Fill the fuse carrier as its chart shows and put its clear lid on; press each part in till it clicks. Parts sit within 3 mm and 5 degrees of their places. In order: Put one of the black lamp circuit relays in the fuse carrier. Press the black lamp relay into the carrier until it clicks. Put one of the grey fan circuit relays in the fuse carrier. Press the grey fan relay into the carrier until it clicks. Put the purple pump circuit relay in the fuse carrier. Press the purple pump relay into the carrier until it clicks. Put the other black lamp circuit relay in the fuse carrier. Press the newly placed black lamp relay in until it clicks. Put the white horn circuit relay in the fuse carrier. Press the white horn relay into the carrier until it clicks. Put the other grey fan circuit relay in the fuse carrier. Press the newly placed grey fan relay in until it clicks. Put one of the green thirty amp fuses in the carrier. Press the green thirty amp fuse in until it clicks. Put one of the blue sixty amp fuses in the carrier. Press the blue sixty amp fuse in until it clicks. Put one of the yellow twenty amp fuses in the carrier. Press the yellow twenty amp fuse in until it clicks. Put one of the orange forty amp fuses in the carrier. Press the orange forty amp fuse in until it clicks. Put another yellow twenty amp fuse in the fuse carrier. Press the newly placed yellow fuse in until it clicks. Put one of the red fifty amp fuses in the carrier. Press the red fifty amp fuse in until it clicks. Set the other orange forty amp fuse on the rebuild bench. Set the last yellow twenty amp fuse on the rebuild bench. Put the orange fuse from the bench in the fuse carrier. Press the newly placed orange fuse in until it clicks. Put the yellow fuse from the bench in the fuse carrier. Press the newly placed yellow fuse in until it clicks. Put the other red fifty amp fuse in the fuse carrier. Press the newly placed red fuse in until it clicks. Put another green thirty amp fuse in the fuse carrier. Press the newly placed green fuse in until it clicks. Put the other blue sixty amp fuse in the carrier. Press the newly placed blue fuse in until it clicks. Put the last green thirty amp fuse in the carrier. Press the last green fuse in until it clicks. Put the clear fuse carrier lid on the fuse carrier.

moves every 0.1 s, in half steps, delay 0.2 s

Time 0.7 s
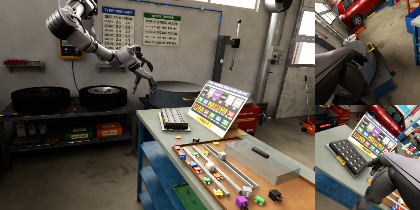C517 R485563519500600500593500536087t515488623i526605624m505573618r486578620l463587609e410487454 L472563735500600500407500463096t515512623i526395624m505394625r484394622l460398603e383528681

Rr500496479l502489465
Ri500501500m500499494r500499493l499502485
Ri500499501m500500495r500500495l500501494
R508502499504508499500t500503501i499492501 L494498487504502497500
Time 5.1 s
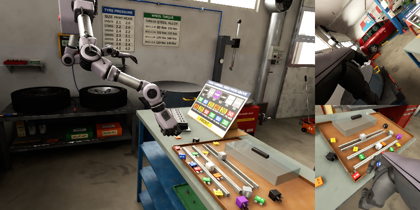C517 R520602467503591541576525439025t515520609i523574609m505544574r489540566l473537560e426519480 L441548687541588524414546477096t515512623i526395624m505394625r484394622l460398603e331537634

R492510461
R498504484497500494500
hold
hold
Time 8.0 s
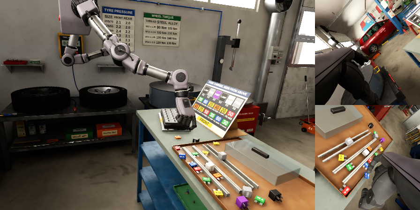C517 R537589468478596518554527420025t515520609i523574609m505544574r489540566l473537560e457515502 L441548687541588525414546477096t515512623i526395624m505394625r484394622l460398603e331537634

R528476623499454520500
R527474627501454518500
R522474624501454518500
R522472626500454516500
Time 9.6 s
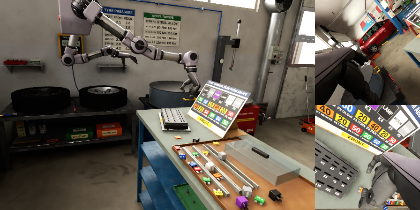C517 R547571543449583476586551494025t515520609i523574609m505544574r489540566l473537560e473504549 L441548687541588525414546477096t515512623i526395624m505394625r484394622l460398603e331537634

R500500500 B499492503
B498486505
B496480507
B495474508
B495469510
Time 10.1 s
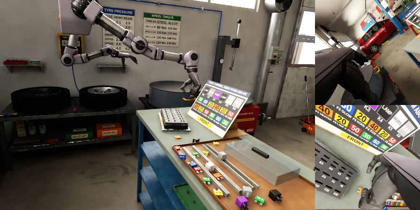C517 R549571542449583475586551495025t515520609i523574609m505544574r489540566l473537560e474504547 L441548685541588525415546477096t515512623i526395624m505394625r484394622l460398603e332537631

B494463512
B494458515
B493453516
B492448518
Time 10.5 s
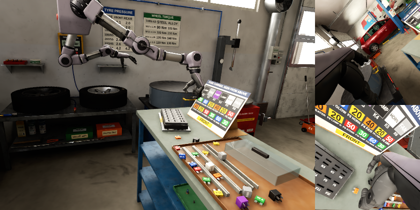C517 R552571535450583474586551497025t515520609i523574609m505544574r489540566l473537560e477504538 L441548674540588526415546474096t515512623i526395624m505394625r484394622l460398603e333537618

B491444519
B491440520
B491436522
B490433523
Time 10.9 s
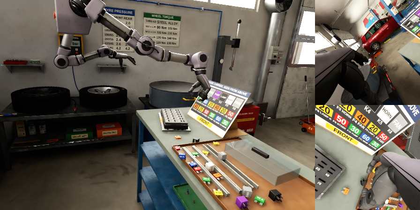C517 R559571523451582471586551501025t515520609i523574609m505544574r489540566l473537560e484504523 L441548657539588528417546470096t515512623i526395624m505394625r484394622l460398603e336537596

B489430524
B489427524
B489426525
B489424526
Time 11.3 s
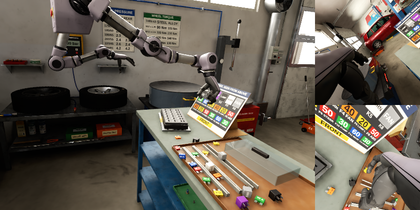C517 R569571509453582468586551507025t515520609i523574609m505544574r489540566l473537560e494504503 L442548635537588530419546465096t515512623i526395624m505394625r484394622l460398603e341537567

B489423526
B489422526
B489421527
B489421527
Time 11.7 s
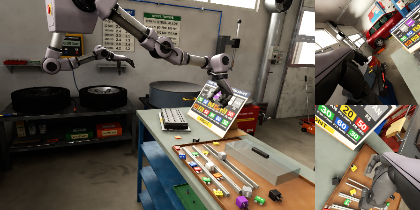C517 R581571493455582465585551513025t515520609i523574609m505544574r489540566l473537560e507504482 L446548610535588533421546459096t515512623i526395624m505394625r484394622l460398603e350537535

B489422527
B489423526
B489426525
B489428525
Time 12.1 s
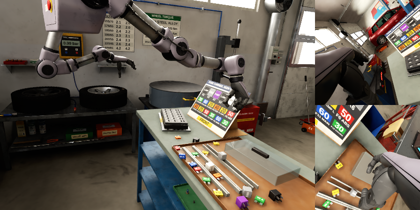C517 R595571478458582462584551520025t515520609i523574609m505544574r489540566l473537560e522504461 L451548584532588535425546453096t515512623i526395624m505394625r484394622l460398603e362537502

B489429524
B490433523
B491436522
B491441520
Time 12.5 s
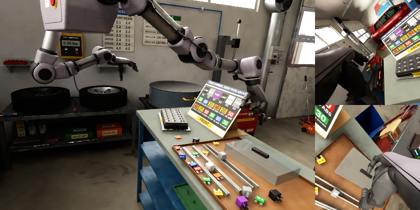C517 R609571464461582459582551525025t515520609i523574609m505544574r489540566l473537560e537504443 L458548560530588538428546448096t515512623i526395624m505394625r484394622l460398603e374537472

B491444519
B492449517
B493452516
B494458514
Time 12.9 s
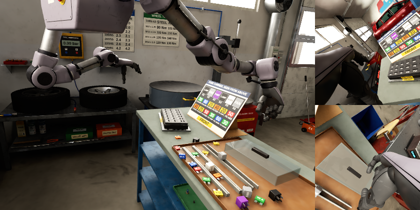C517 R622571454464582457580551530025t515520609i523574609m505544574r489540566l473537560e551504428 L465548540527588539431546444096t515512623i526395624m505394625r484394622l460398603e387537448

B494463513
B495469511
B495474509
B497480506
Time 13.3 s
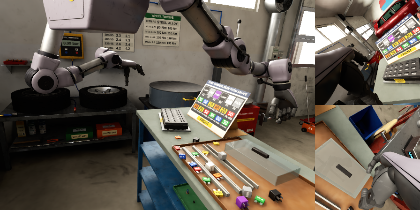C517 R631571447465582455579551534025t515520609i523574609m505544574r489540566l473537560e561504418 L471548527526588540434546441096t515512623i526395624m505394625r484394622l460398603e397537431

B498486505
B499491503
hold
hold
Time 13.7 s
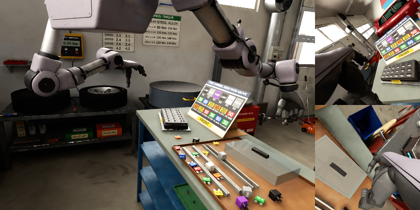C517 R636571444466582455578551535025t515520609i523574609m505544574r489540566l473537560e567504414 L474548520525588541435546440096t515512623i526395624m505394625r484394622l460398603e402537422

hold
hold
hold
R488508490499482504500
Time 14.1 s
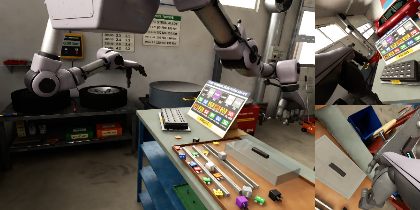C517 R636571444466583455578551535025t515520609i523574609m505544574r489540566l473537560e567504413 L474548520525588541435546440096t515512623i526395624m505394625r484394622l460398603e402537422

R474516477499464506500
R462526463499450508500
R455528456499440510500
R448526451501432510500
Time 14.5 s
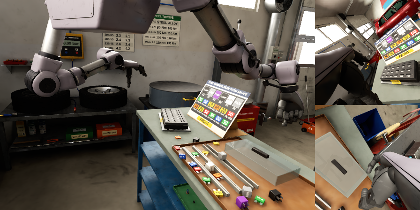C517 R634573441471582450572553544025t515520609i523574609m505544574r489540566l473537560e565509410 L474548520525588541435546440096t515512623i526395624m505394625r484394622l460398603e402537422

R442526446503428508500
R439526442503428508500
R439524442503428506500
R437520440503426506500
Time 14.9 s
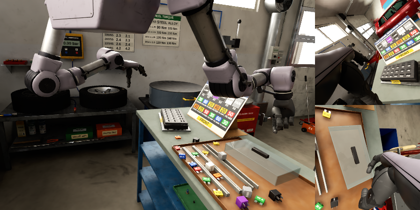C517 R625578431492581442542556572025t515520609i523574609m505544574r489540566l473537560e555525396 L474548520525588541435546440096t515512623i526395624m505394625r484394622l460398603e402537422

R435518441503428504500
R437518440505428503500
R436516438505428503500
R436514438502430502500
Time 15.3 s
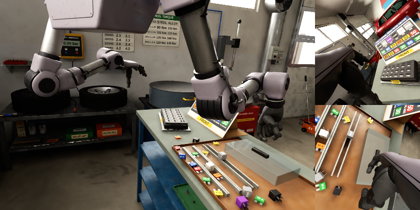C517 R613582420519582447499555584025t515520609i523574609m505544574r489540566l473537560e544536377 L474548520525588541435546440096t515512623i526395624m505394625r484394622l460398603e402537422

R439512442502434502500
R446512451502444502500
R458508460500454502500
R476506477500472502500
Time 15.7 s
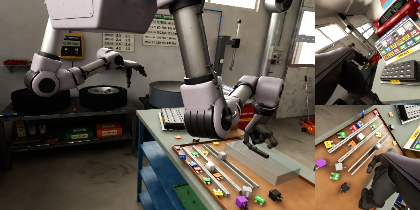C517 R600585408541584464458552574025t515520609i523574609m505544574r489540566l473537560e534539357 L474548520525588541435546440096t515512623i526395624m505394625r484394622l460398603e402537422

R493502491
hold
hold
R518500526501516494500
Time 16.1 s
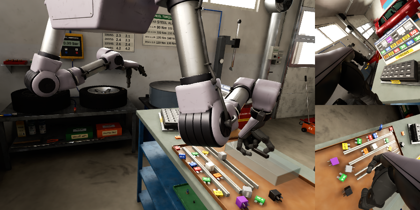C517 R595586403548584475442552563025t515520609i523574609m505544574r489540566l473537560e531538348 L474548520525588541435546440096t515512623i526395624m505394625r484394622l460398603e402537422

R540498553504530487500
R556496581505542481500
R566494591505546477500
R570490603504550475500
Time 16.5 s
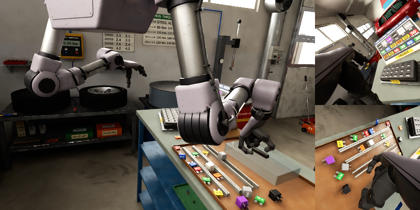C517 R599586407548583471451553569025t515520609i523574609m505544574r489540566l473537560e531540354 L474548520524588541435546440096t515512623i526395624m505394625r484394622l460398603e402537421

R572486609506552473500
R568484607506550471500
R563484600504544471500
R553484589502536473500
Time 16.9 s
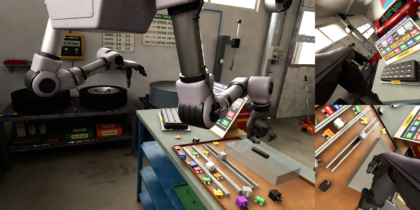C517 R613584427548576457486555582025t515520609i523574609m505544574r489540566l473537560e534539380 L474548520524588541435546440096t515512623i526395624m505394625r484394622l460398603e403537421

R543486573503526477500
R524492541504514485500
R509496517
hold
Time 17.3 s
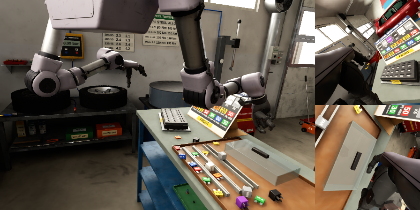C517 R624581444548569445518554583025t515520609i523574609m505544574r489540566l473537560e538532400 L474548520524588541435546440096t515512623i526395624m505394625r484394622l460398603e403537421

R500500500500500500500
hold
hold
hold
Rt500498503i500503505
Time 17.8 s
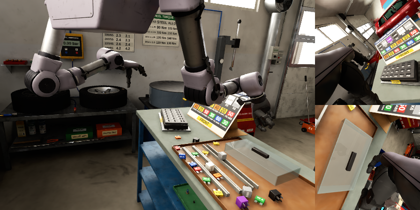C517 R625580446548568445521552583025t515520609i523574609m505544574r489540566l473537560e539531401 L474548520525588541435546440096t515512623i526395624m505394625r484394622l460398603e402537422

Rt500490512i501513514
Rt500478515i502524515
Rt500474511i502523509
Rt500479503i502517501
hold
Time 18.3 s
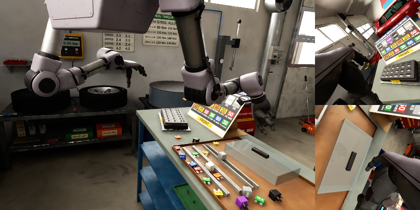C517 R625580446548568445521552583050t515504623i525594625m505544574r489540566l473537560e539531401 L474548520525588541435546440096t515512623i526395624m505394625r484394622l460398603e402537422

Rt500495499
hold
hold
R498510484501514494500t500503501i499495501
R495520464502530486500t500506501i499491501
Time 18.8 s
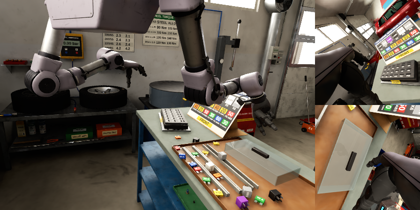C517 R625580446548568445521552583073t515487623i526605624m505544574r489540566l473537560e539531401 L474548520525588541435546440096t515512623i526395624m505394625r484394622l460398603e402537422

R488530445503540479500t500509501i499489501
R487532439504546475500t500510500i499490500
R487534435506548473500t500510500i499490500
R488534431508548471500t500511500i499489500
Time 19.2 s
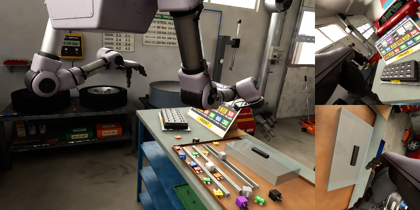C517 R623584437542564436544547577059t515495624i525595626m505544574r489540566l473537560e536533398 L474548520525588541435546440096t515512623i526395624m505394625r484394622l460398603e402537422

R485536427508546469500t500511500i499489500
R483536426509546466500t500511500i499489500
R483534428509542464500t500511500i499489500
R481536426511542464500t500511500i500495500
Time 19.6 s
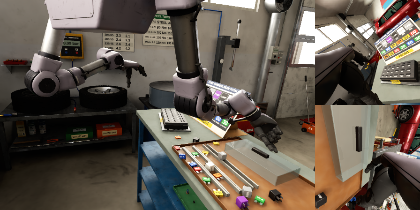C517 R620591423532560427575531559039t515508624i524581626m505544574r489540566l473537560e531537391 L474548520525588541435546440096t515512623i526395624m505394625r484394622l460398603e402537422

R480538430511538464500t500504500
R480540434513536464500t500505499i499491498m500500499l500500499
R481544440513530466500t500498500i500498500m500499500l500501500
R480548446512526470500t500501500i500499500
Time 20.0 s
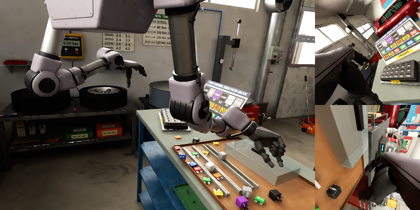C517 R616599408526559424593506536026t515519624i523574626m505544574r489540566l473537560e528540384 L474548520525588541435546440096t515512623i526395624m505394625r484394622l460398603e402537422

R482548456511520476500t500504500i500498500
R486542470510514482500t501515498i499486497m500500497r500501498l500500498
R494526485507506491500t500501500i500501500m500501500r500500501l500499500
R497512494r500500501
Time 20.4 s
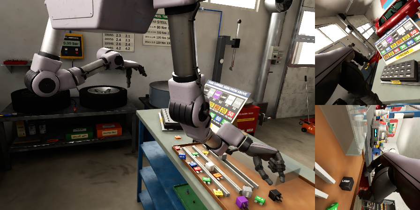C517 R612608398525560424597484519020t515521624i522569625m505543574r489540566l473538560e527540381 L474548520525588541435546440096t515512623i526395624m505394625r484394622l460398603e402537422

Rm500500502l500500501
hold
R500502500
R498512500500498500500
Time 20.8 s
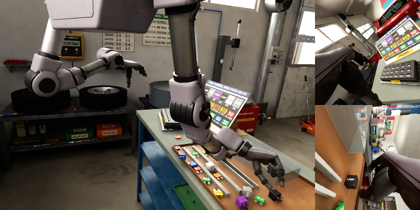C517 R612610397525561425597482517021t515521624i523571625m505544574r489540566l473537559e528540381 L474548520525588541435546440096t515512623i526395624m505394625r484394622l460398603e402537422

R498524502500496500500
R498530502
R500528502
R500522502
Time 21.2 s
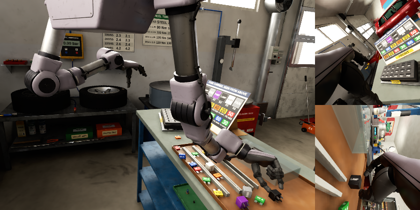C517 R611614397526561425596482519022t515521624i523571625m505543574r489540566l473538559e528540381 L474548520525588541435546440096t515512623i526395624m505394625r484394622l460398603e402537422

R498518500
R498514500
R500510500
hold
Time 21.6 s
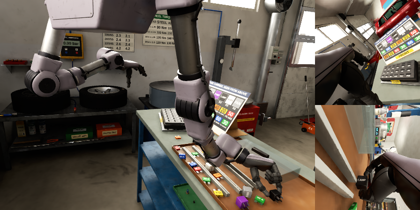C517 R611618397526561426596482519022t515521624i523571625m505543574r489540566l473538559e532538385 L474548520525588541435546440096t515512623i526395624m505394625r484394622l460398603e402537422

hold
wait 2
Rt500503500i500498500
Rt500504500i500496500
Rt500504500
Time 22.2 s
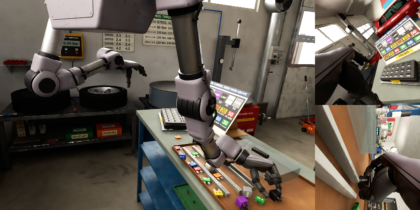C517 R611619397526561426596482519022t515521624i523571625m505543574r489540566l473538559e533538386 L474548520525588541435546440096t515512623i526395624m505394625r484394622l460398603e402537422

Rt500504500i500496500
Ri500496500
Rt500503500i500496500
Ri500497499
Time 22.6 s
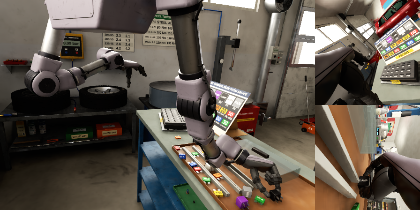C517 R611619397526561426596482519015t515525624i522567625m505543574r489540566l473538559e533538386 L474548520525588541435546440096t515512623i526395624m505394625r484394622l460398603e402537422

Rt501514497i499487496m500500497r500500498l500500498
Rt502524492i498478491r500500497
Rt503527490i498475489m500500497l500500497
R500498500t504527490i498474489m500500497r500500497
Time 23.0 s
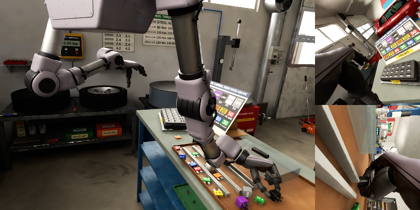C517 R611619397526561426596482519012t515527624i522565625m505543573r489540565l473538558e533538386 L474548520525588541435546440096t515512623i526395624m505394625r484394622l460398603e402537422

R500494500m500500497r500500497l500500498
R500486500t507526491m500500497l500500498
R500476500m500500497r500500497l500500498
R500466500
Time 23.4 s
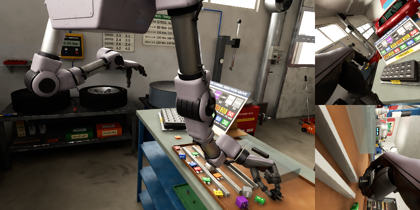C517 R611618397526561426596482519010t512529624i522564625m505543569r489540561l473538556e532538386 L474548520525588541435546440096t515512623i526395624m505394625r484394622l460398603e402537422

R500454500m500500497r500501497l500501498
R500460500
R498478498m500500497r500501498l500501498
R498494498500500500500
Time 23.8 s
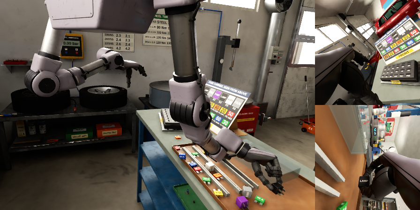C517 R611611397526562426596482519011t513529624i522564625m505543566r488541558l473538553e528540381 L474548520525588541435546440096t515512623i526395624m505394625r484394622l460398603e402537422

R500500500
Rt507526490m500501499r500501499l500501499
hold
hold
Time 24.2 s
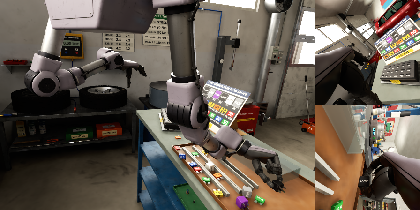C517 R611609397526562426596482519011t513529624i522564625m505543563r488541557l473539552e526541379 L474548520525588541435546440096t515512623i526395624m505394625r484394622l460398603e402537422

hold
R502500502
hold
hold
